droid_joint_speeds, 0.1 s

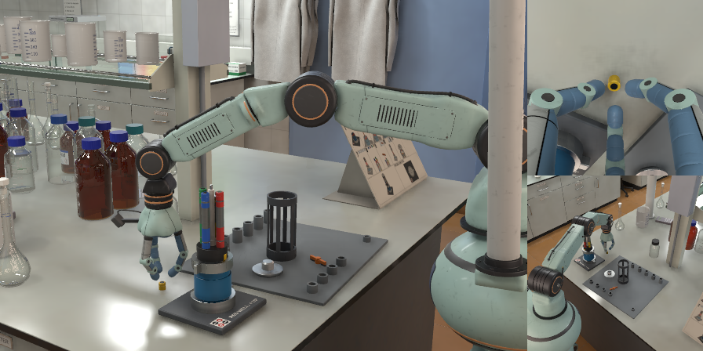R joints -24 69 45 -2 61 113, 620 278 844, -1 0 -100, 2 -100 0, 25, tips 0 -21 147, 18 10 147, -18 10 147. Torso joints 313. Base. Camera -303 1311 1446, 52 -81 -27, -84 -54 1

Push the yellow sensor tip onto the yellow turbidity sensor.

[-0.01, 0.15, -0.12, 0.00, -0.02, 0.01, 0.82, 0.000, 0.000, 0.000, 0.000, 0.000, 0.000, 0.000, 0.000, 0.000, 0.000, 0.000, 0.000, 0.00]
